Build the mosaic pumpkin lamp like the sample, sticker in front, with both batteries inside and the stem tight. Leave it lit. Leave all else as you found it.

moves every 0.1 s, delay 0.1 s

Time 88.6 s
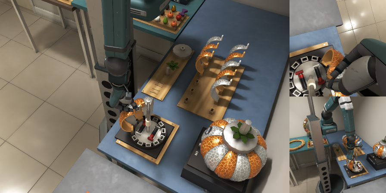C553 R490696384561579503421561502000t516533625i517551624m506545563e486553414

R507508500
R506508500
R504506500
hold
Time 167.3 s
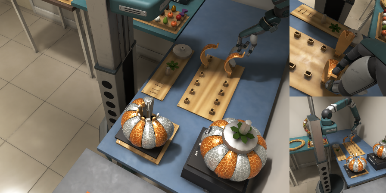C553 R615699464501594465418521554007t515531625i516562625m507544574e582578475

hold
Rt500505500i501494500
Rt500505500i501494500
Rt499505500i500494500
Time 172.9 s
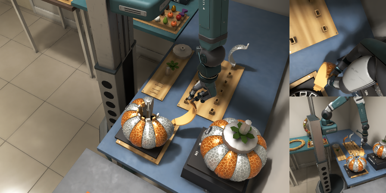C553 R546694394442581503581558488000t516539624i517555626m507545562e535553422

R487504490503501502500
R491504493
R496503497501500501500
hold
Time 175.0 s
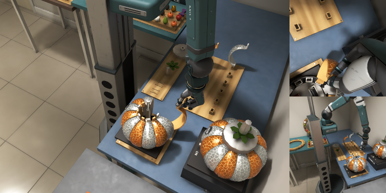C553 R534696389440580508579560490000t515538624i517554625m507545562e528556416

R481498495
R481499495
R481499496
R483500497t503512496i501493497
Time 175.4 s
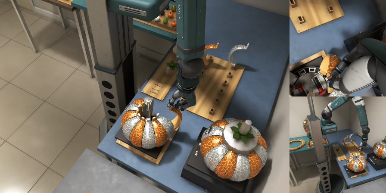C553 R526694386440580508579560489000t515536625i517553625m507545562e523554415

R485501497
R488502497
R490503497
R491505497
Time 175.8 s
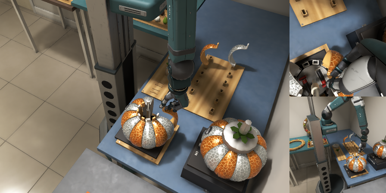C553 R519695385440580508579560490000t515534625i517553624m507545562e518554414

R491506498i500494499
R492507498
R494507498
R496505499
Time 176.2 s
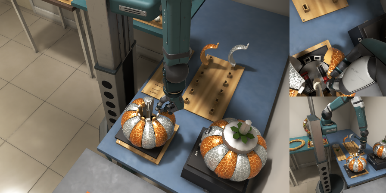C553 R516697384440580508579560490000t515534625i516554626m507545562e516556412

hold
hold
hold
R500500500t502508498i500497499
R500499500t500501500i500501500
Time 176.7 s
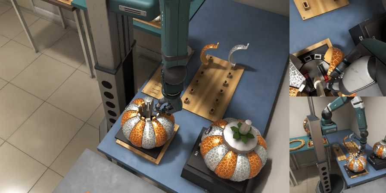C553 R515698384440580508579560490001t515533625i516553625m507545562e516557411

R500497501t500498500i500502500
R500496500t500496500i499504500
R500494500t500494499i499508499m500500502
R501492501t501497499m500497504
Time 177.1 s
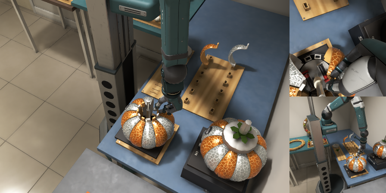C553 R515697384440580508579560490006t514530625i516556625m507545562e516556412

R506486506501496500500t500501499i499505500m500499505
R514481514502491501500m500499508
R526480525504483501500t500503500
R536483535506475501500
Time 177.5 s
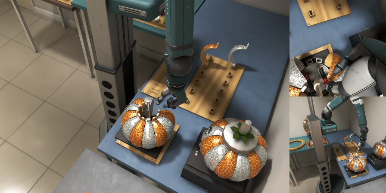C553 R519690388439580503580561499009t515530624i515563625m507543569e517551416

R541487540506471502500m499500502
R542490542507469502500m499500502
R542494542507466502500
R541498541507465502500m500500502
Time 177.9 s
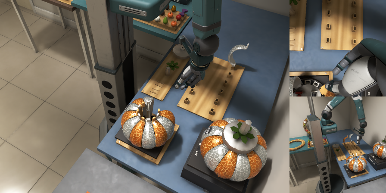C553 R538685405441579483569561539007t515531625i515562625m506543573e531545427

R541502541507464502500
R541504540507463502500
R540504539507463503500
R539504539507464503500
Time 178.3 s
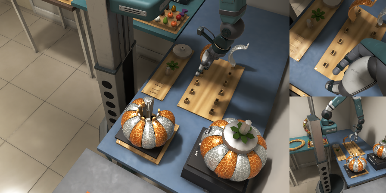C553 R557685423454580461534557575007t515531625i515562625m506543574e547546439

R539505538507464503500
R540505537508465504500
R541504537507467504500
R541504537507468504500
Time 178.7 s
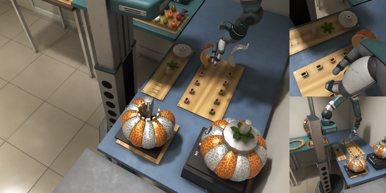C553 R576687440473582450487548587007t515531625i515562625m506543574e562550454

R541503536507470504500
R541503535507472504500
R542502535506475504500
R543501535505478504500
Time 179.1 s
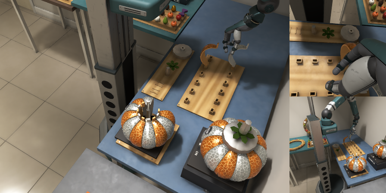C553 R595688457490587451447537576007t515531625i515562625m506543574e572557468

R544500536505480503500
R543499535504483503500
R541499533503485503500
R536501529503487502500
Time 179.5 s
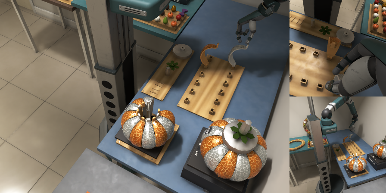C553 R615688473499589455425529559007t515531625i515562625m506543574e579568481

R524508519502492501500
R512513509501496501500
R504510502
hold
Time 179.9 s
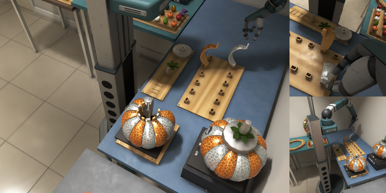C553 R624692481501590457418525551007t515531625i515562625m506543574e583579487

hold
hold
R498507497
R497515494500501500500
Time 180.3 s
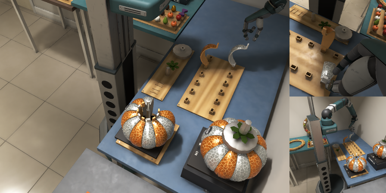C553 R624693481502591458418526551007t515531625i515562625m506543574e583580487

R497516493
R497514495500501500500
R498508497
hold
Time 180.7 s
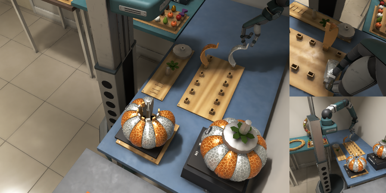C553 R623699478501591458419525553007t515531625i515562625m506543574e584584485

R500500500
Rt500506500i500495500
hold
Ri500495500
Rt500505500i501495500
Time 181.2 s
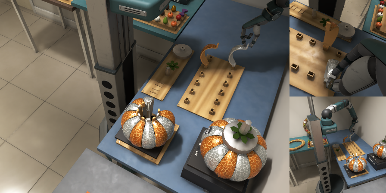C553 R623699478501591458419525553002t515535625i516559626m506543574e584584485

Rt500505500i501495500
Rt500501500i501494500
Rt500504498i500496498m500500499
Rt501508497i501493497m500500498
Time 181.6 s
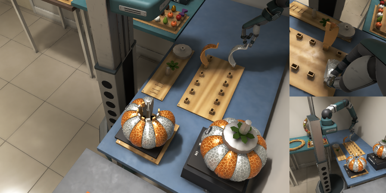C553 R623699478501591458419525553000t515537625i516556626m506543574e584584485

Rt502513495i502491495m500500497
Rm500500497
Rm500500497
Rt501511497i501490497m500500497
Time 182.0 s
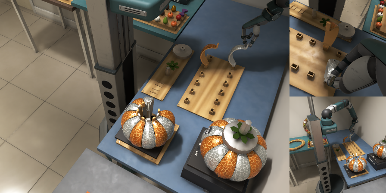C553 R623699478501591458419525553000t515538624i517555625m506543572e584584485

Rm500500497
hold
Rm500500497
R500499500
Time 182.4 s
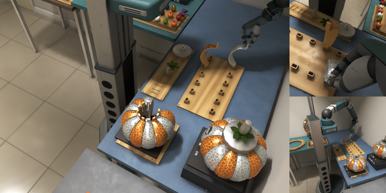C553 R623699478501591458419525553000t515538624i516555626m506543568e584584485

R501493499
R501488499m500500497
R496488502
R490490506500499499500
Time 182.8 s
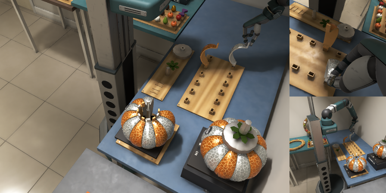C553 R623697478501591458419525553000t515539624i516555626m506544566e584582485

R485493509500498499500m500501498
R482495510500497500500
R483495509500497501500
R486494506500499500500
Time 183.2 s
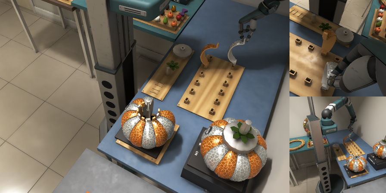C553 R617694481503591458418526550000t515539624i516555626m506545563e581575487

R488487498498504498500
R487480489497510495500
R481480476495518492500
R474486467493524490500
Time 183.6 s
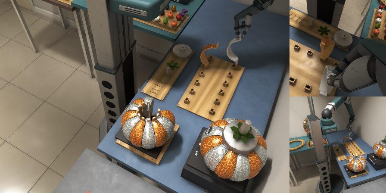C553 R612688481504589455422531554000t515540624i516556626m506545563e577566487

R468494462493528491500
R463501461493529493500
R460505462494529495500t501508497i502488496
R459507464494529496500
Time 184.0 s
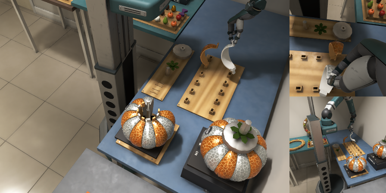C553 R597685465495584446454546576000t515540624i516556626m506545563e570553476

R460508465495530497500
R460507464495531497500
R460507463495532497500
R461507464495534498500
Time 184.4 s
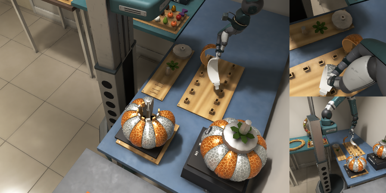C553 R578688448474580446495554584000t515539624i516555626m506545563e564550462

R460507464495536498500
R460506463495537498500
R462504462495536497500
R464502463494535497500
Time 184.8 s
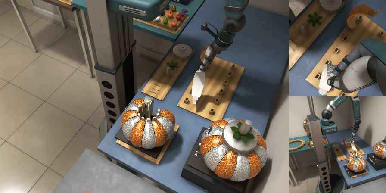C553 R559691431451578461540560569000t515539624i516555626m506545563e555549444

R468500467494530497500
R474500471495524497500
R482501479496517498500
R489503487497510498500
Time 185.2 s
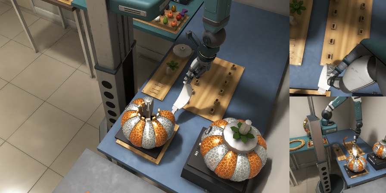C553 R543692417441578481569562538000t515539624i516555626m506545563e542548431

R495504494
R499503499
hold
hold
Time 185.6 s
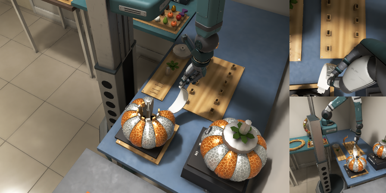C553 R540693413440579484573561530000t515539624i516555626m506545563e539549427

hold
R498500495501501501500
R496501489502503502500
R493502483504504502500
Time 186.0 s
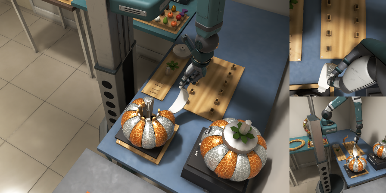C553 R540693413440578485573562530000t515539624i516555626m506545563e538550427

R492503480504504503500
R493504484504504502500
R496504489502503502500
R499503495501501501500
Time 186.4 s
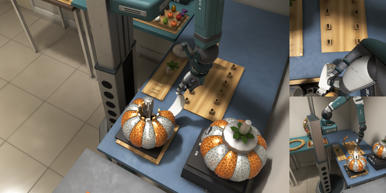C553 R536695406437577493572562530000t515539624i516555626m506545563e535553422

R500501499
hold
hold
R500500501
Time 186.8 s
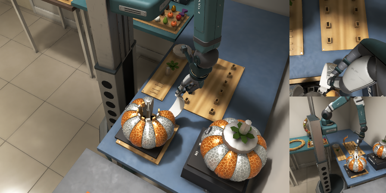C553 R535696404436577495572562530000t515539624i516555626m506545563e535555420

R500501502
R500502502
R500503501
R500506501
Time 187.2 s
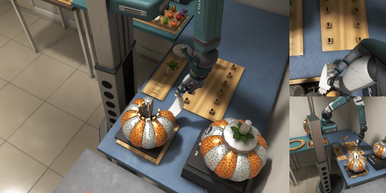C553 R535696405436577495572562530000t515539624i516555626m506545563e535555420

R500507501
R500504500
hold
hold
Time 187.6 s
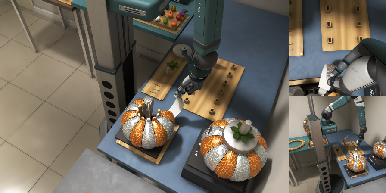C553 R536699405436577495572562530000t515539624i516555626m506545563e536557419

R497499498500500500500
R493498495
R489496492500500499500
R486495490
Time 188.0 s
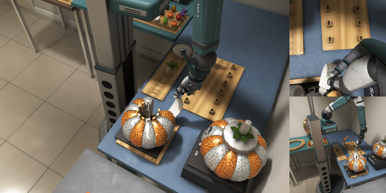C553 R534698404436577495572562530000t515539624i516555626m506545563e535556419

R485495489
R485496488501500499500
R485497488
R485497489
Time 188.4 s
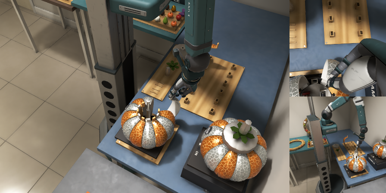C553 R528695399437578495573561530000t515537624i516553625m506545563e529555417

R485498489
R486500489500500499500t503512496i502492496
R487501490
R489501491
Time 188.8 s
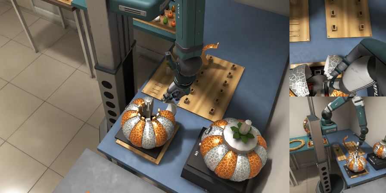C553 R521694394438578496574560530000t514536625i517553625m506545563e523554415

R491502493
R493503494500500500500
R494505495
R495506496500500500500
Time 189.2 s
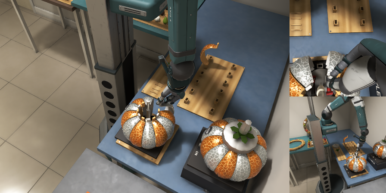C553 R516695391439579496575559530000t515535625i518553624m506545563e519556413

R496507496
R497507496500500500500i500492498
R499505498
hold
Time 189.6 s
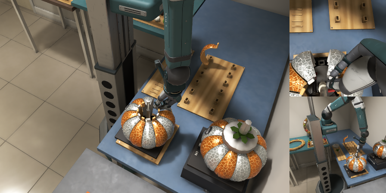C553 R514698389439579496575559531000t514535625i517554625m506545563e517558411

Rt505515496
hold
Rt505512497i501495498
R502499500t501504499i500499499
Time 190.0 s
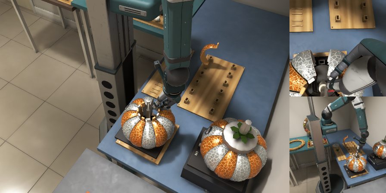C553 R513698389439579496575559531000t514533625i517553625m506545563e517559411

R501498500t500499500i500501500
R501497500t500497500i500503500
R501496501t500495500i500504500
R501494501t501496499i499508500m500499505
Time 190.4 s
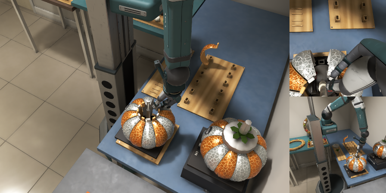C553 R514697389439579496575559530004t513531625i517555625m506545563e517558411

R502492501500499500500t501499499i499507500m500499504
R506487507501496500500t501501499i499504500m500499508
R512482516502492500500t501502499
R521483530504485500500t501502500m500501504
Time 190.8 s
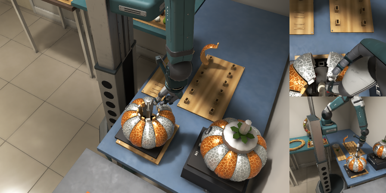C553 R515693391439579494574559534008t514530624i516562625m506543569e518555414

R530487541505479500500m500500502
R534489547506474501500m500500502
R534491547506472501500m500500502
R533494547506470501500m500500502
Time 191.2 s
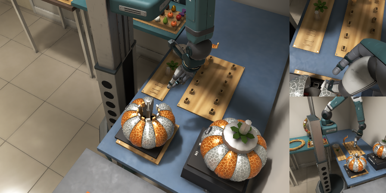C553 R530687409443580480557555561007t515531624i516562625m507543572e529547424

R532497547507467501500
R532501545507466501500
R533504544507465502500
R532506544508464502500
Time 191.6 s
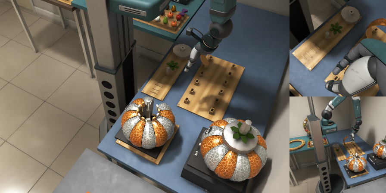C553 R546686429457582462518549585007t515531624i516562625m507543574e546545438

R533507543508464503500
R533506542507466503500
R534504542506467503500
R534503542506468503500
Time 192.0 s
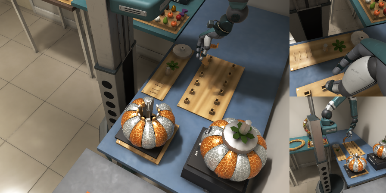C553 R562688449476585453469539586007t515531624i516562625m507543574e561549456

R535502542506471503500
R535500542505473503500
R535499542504476503500
R533499539504479503500
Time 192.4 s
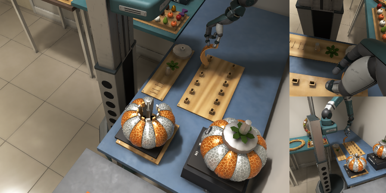C553 R578689469493588452433531567007t515531624i516562625m507543574e570553476

R530500534503482502500
R520507522502489501500
R510513510501495501500
R503510502
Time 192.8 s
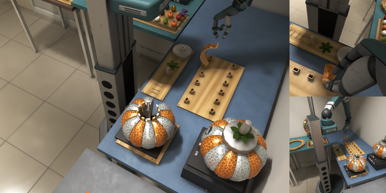C553 R589691483500589454418526552007t515531624i516562625m507543574e573558489

R501504499
hold
hold
R498507496
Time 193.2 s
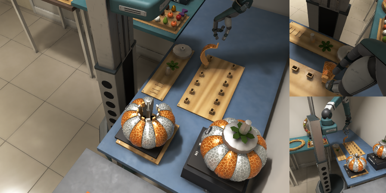C553 R590692483500589455418526551007t515531624i516562625m507543574e575561490

R497514494501500500500
R497516493501501500500
R497513494
R498508497
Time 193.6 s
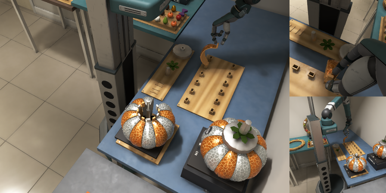C553 R589698480500590456419525552007t515531624i516562625m507543574e577564488

hold
hold
Rt500505500i500497501
hold
Rt500505500i500496500
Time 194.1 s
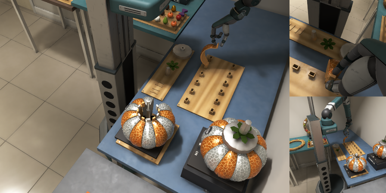C553 R588699480500590456419525552006t515532625i516561625m507543574e577566488

Rt500505500i501494500
Rt500505500i501494500
Rt500505500i501494500
Rt500503498i500496498
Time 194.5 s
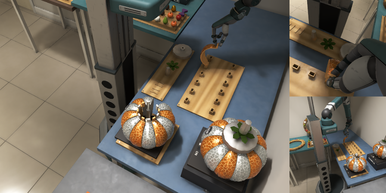C553 R588699480500590456419525552000t515537625i516556626m507543574e577566488

Rt501508497i501493497m500500498
Rt501512495i502490495m500500497
Rt501511496m500500497
Rt501511496i502489496m500500497
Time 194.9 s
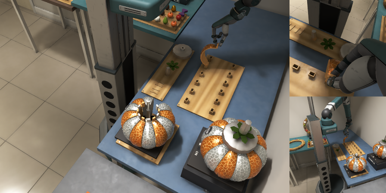C553 R588699480500590456419525552000t515538624i516555626m507543572e577566488

Rm500500497
Rm500500497
hold
Rm500500497
R500499500
